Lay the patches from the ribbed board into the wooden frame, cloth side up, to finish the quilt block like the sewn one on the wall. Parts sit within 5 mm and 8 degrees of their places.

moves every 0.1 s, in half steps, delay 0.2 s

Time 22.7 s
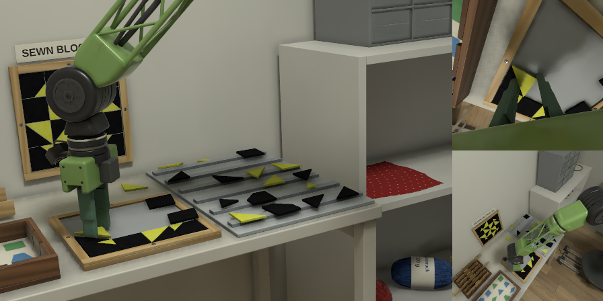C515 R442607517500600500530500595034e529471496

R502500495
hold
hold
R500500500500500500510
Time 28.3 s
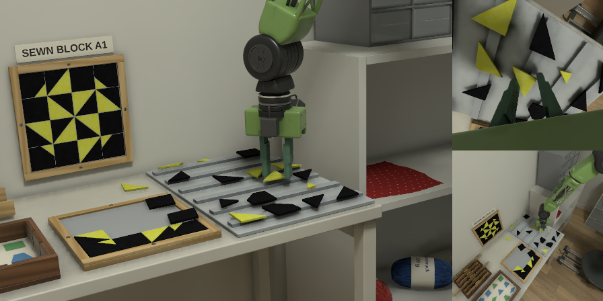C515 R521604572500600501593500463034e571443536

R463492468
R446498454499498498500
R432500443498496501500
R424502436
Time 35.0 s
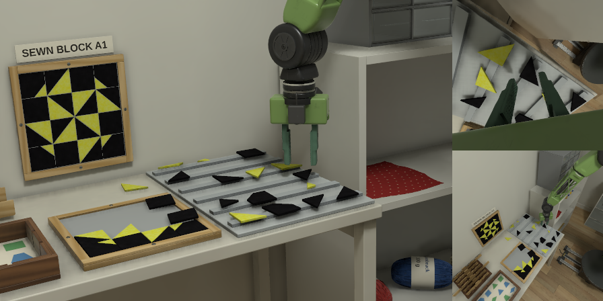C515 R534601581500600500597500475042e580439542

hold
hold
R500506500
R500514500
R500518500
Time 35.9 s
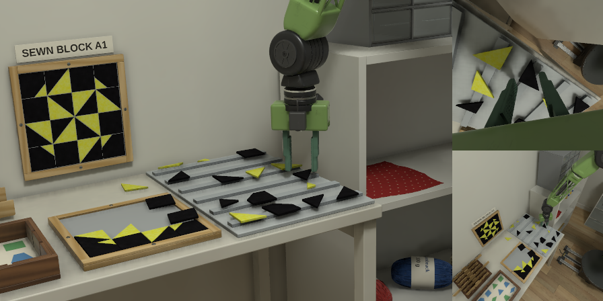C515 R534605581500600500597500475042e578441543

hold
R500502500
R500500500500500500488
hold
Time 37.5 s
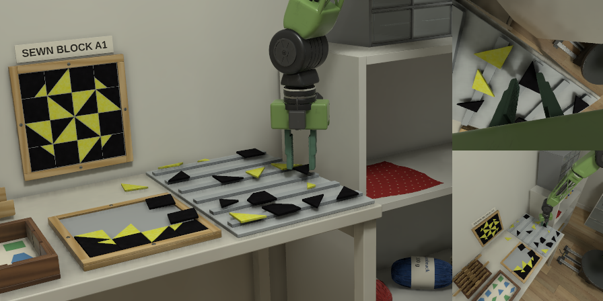C515 R533603581500600500597500475034e579440543

R442498461500502500500
R431500450
R421500444500502500500
R416500442
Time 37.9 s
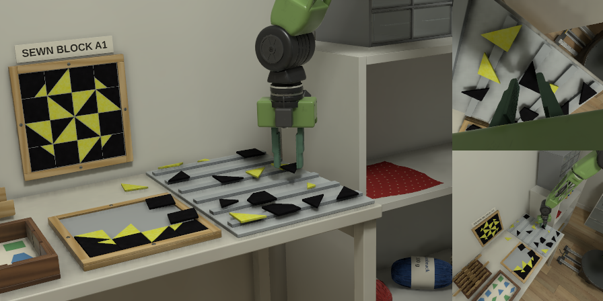C515 R525601575500600500597500475034e575440537

R416502442
R418502441500502500500
R418498441
R418500441
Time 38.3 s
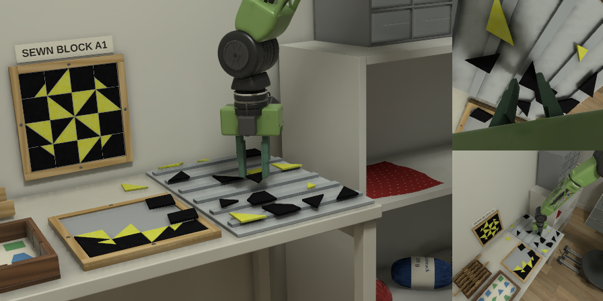C515 R507601562500600500597500474034e564444528

R416502442499502503500
R415500440
R415498440
R416500442500502500500
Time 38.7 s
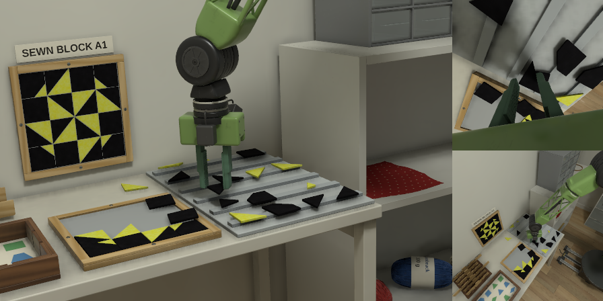C515 R491601551501600500596500473034e555448518

R416502442
R418500441
R419500443
R422500446500502500500
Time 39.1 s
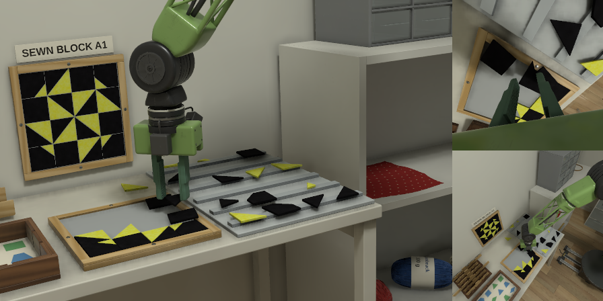C515 R470601536500600500596500471034e545454509

R432502452
R444506460
R463506473
R477508484
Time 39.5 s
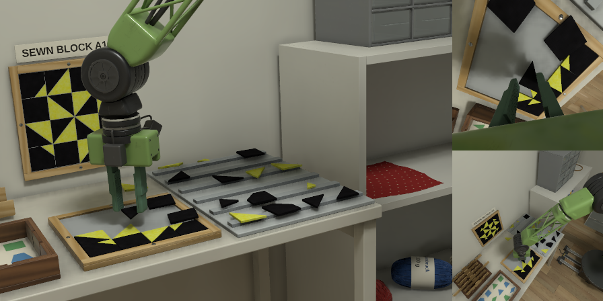C515 R453601524501600500596499470034e537462501

R490508493
R497508499
R500508500
hold
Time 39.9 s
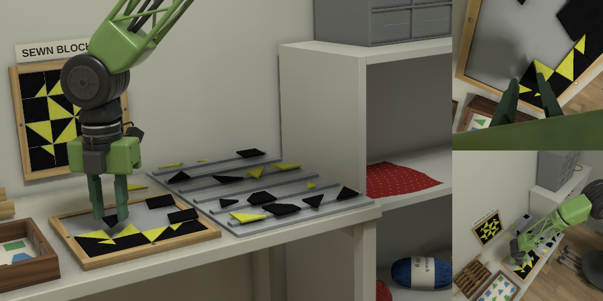C515 R447603520500600500596500470034e533466498

hold
R501500502
hold
hold
R500504500
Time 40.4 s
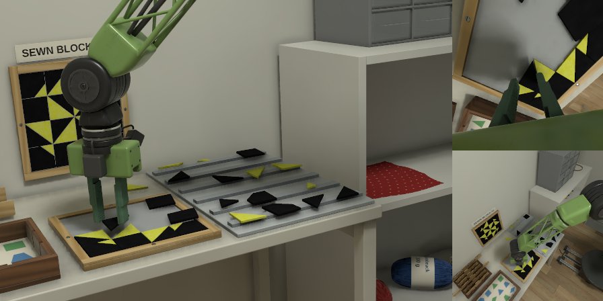C515 R447604520500600500596500470034e533466498

R500510500
R500512500
R500512500
R500510500
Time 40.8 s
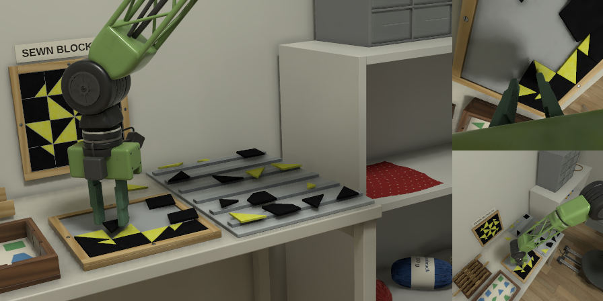C515 R447605520500600500596500470034e533467498

R500508500
hold
hold
R499500498
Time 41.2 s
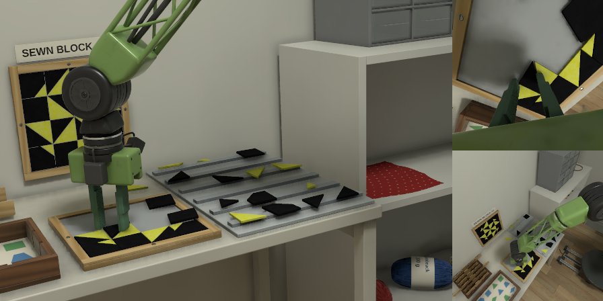C515 R447607520500600500596500470034e532468499

R500500496
hold
hold
hold
R500500500500500500510
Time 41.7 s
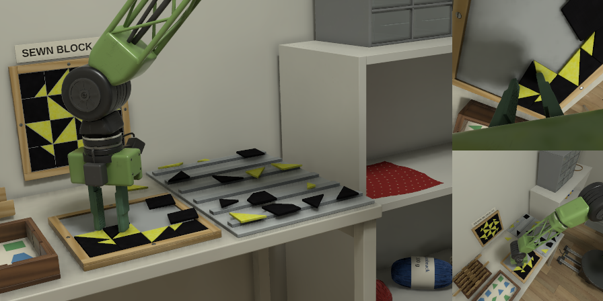C515 R447607520500600500596500470034e532468498

R500500500500500500503
R500498500
R500490500
R500480500500500500517
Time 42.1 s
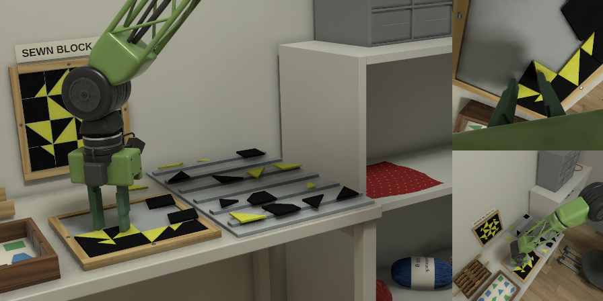C515 R447607520500600500596500470037e532468498

R505474502500498500500
R513476505499494498500
R533482514498484496500
R551490520499474494500
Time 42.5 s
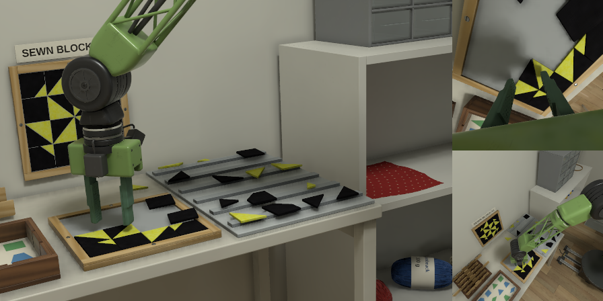C515 R448603520501600500596500472054e533466498

R572494528498464490500
R585498531495458489500
R586498533495458489500
R574498527495462489500
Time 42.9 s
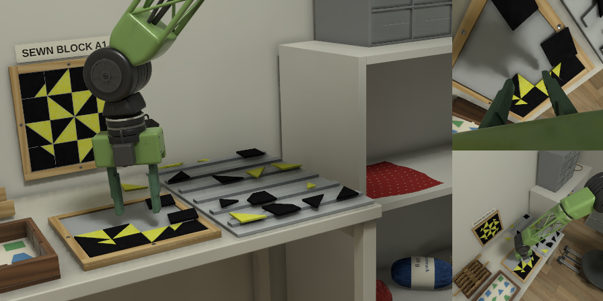C515 R461601525506600499600494494054e538460501

R550502519496474491500
R532500512497486495500
R513498505499492498500
hold
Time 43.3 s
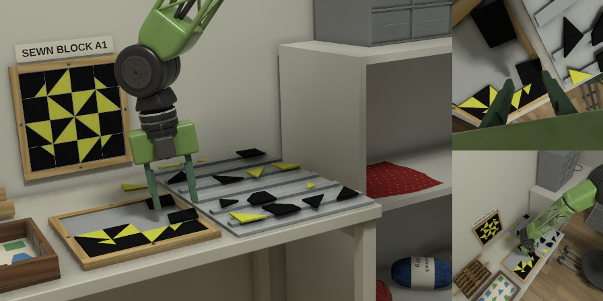C515 R475601530513599498598488518054e543455506

R500502500
hold
R500500500
hold
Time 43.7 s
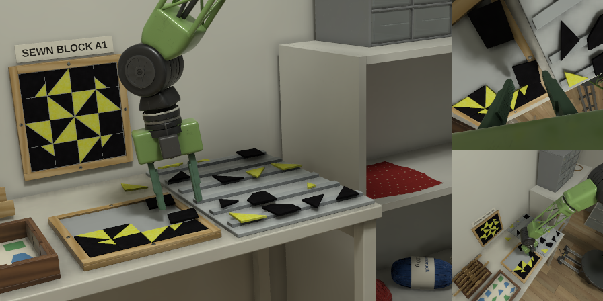C515 R476601531513599498597488521054e544454506

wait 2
R500506500
R502514499
R502518499
R502518499
R500516500
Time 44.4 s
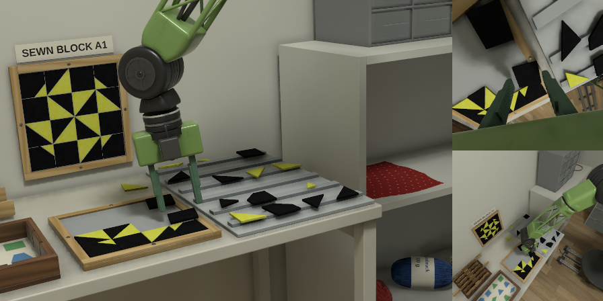C515 R476602531513599498597488520054e543455506

R500512500
R502508499
hold
R500502500
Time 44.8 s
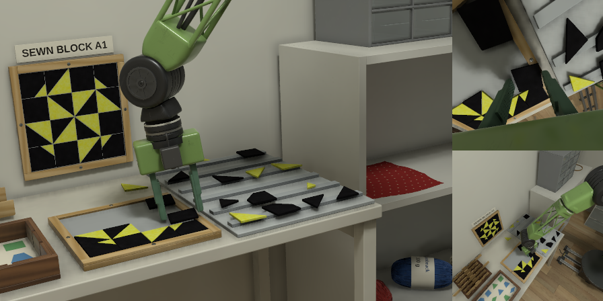C515 R477606531513599498597487520054e542457507

R500502500500500500491
hold
hold
hold
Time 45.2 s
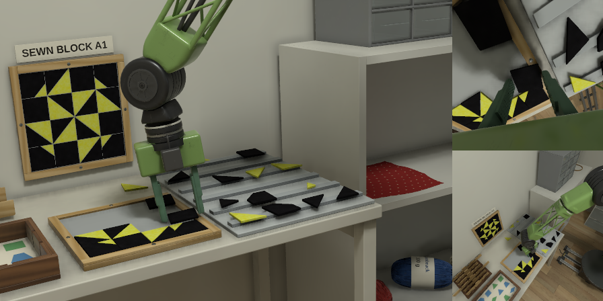C515 R477606531513599498597488520054e542457507

hold
R500500500500500500495
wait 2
R500492500
R498486501
R494482501501498502500
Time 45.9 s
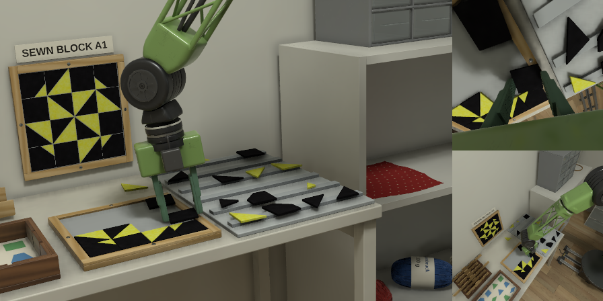C515 R477606531513599498597487520049e542458507

R486486498
R466490494499494503500
R445496490500490504500
R422498488499486507500
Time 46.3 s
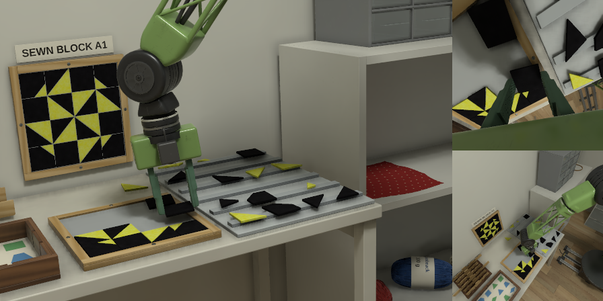C515 R474603530512599498597488522049e543456506

R406500486500482509500
R398502485501480511500
R399500483501482511500
R407500485501484511500
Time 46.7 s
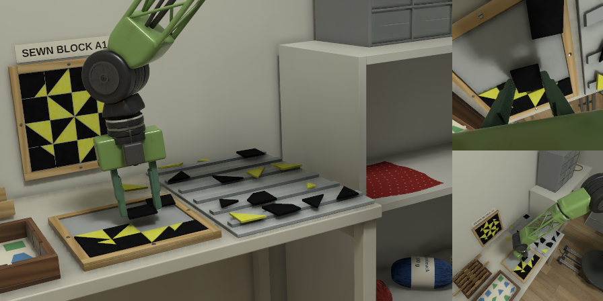C515 R456602528507600499594493533049e537463504

R422504488502486508500
R445502490501490506500
R466504494500494504500
R484502499499496503500
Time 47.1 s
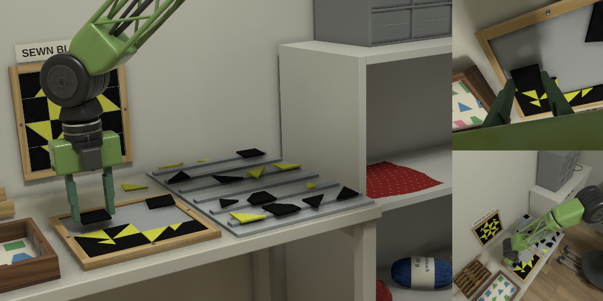C515 R437603524501600500590499544049e529473501

R496504500
hold
R500502500
hold
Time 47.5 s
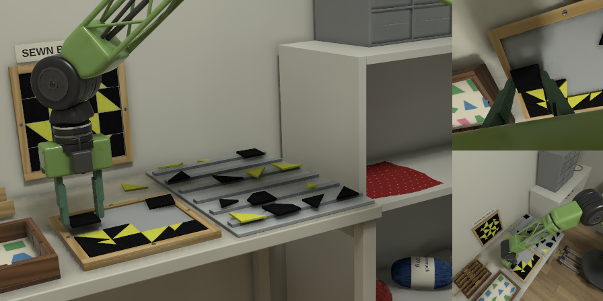C515 R434603524500600500589500546049e527476500

hold
hold
R500504500
R500508500
R500512500
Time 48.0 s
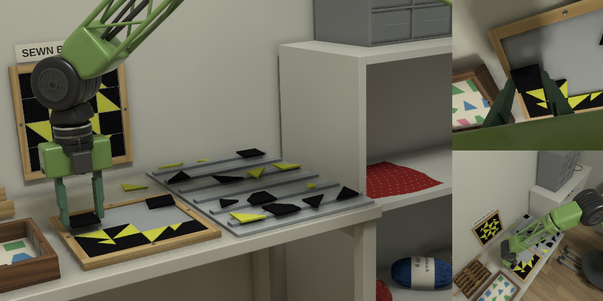C515 R434604524500600500589500546049e527476500

R502512499
R500510500
R500506500
R500504500
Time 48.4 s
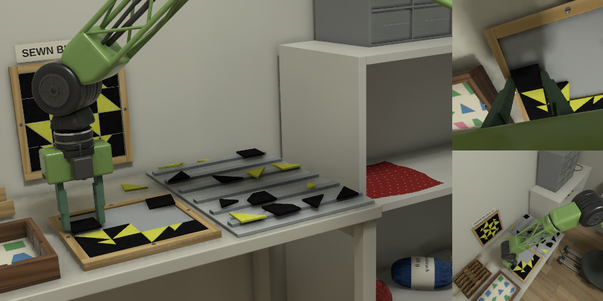C515 R434606524500600500589500546049e527477500

R501502497
hold
R502500495
hold
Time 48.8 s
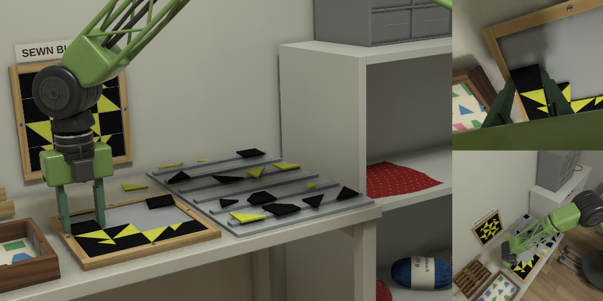C515 R435607523500600500589500546049e526477500

hold
hold
R500500500500500500510
R500500500500500500503
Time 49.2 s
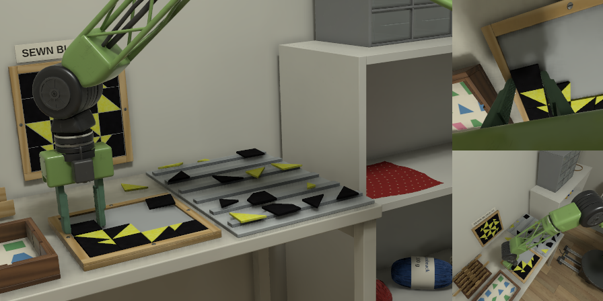C515 R435607523500600500589500546049e526477500

R500494500
R500484500
R503474501500500500490
R507472506500498500500
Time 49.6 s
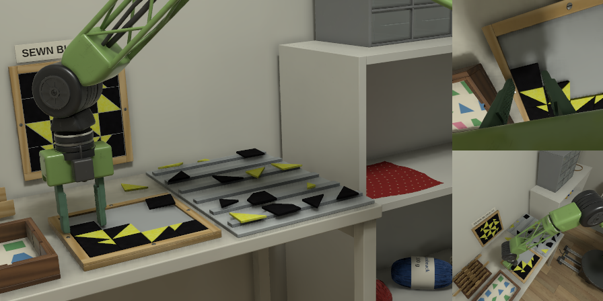C515 R435606523500600500589500546052e527477500

R516480517500494500500
R531490530500490500500
R549496544500484500500
R565500560500476500500
